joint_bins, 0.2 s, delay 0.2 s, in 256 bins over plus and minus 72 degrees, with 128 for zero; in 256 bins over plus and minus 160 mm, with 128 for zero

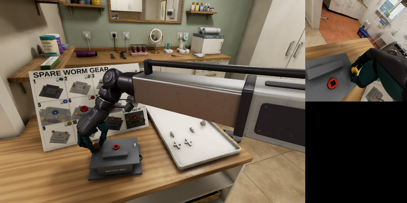R joints -59 83 232 37 -77 -83, 320 675 909, 0 -1 -100, -72 69 -1, 17, tips 14 30 121, 24 63 123, 6 62 123, -8 30 74, -17 31 66. Torso joints 696. Base. Camera -37 476 1297, 87 3 -50, 6 -100 4

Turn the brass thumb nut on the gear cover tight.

124 127 104 108 148 174 7 128 128 128 128 128 128 128 128 128 128 127 126 128 128 126 128 128 128 128
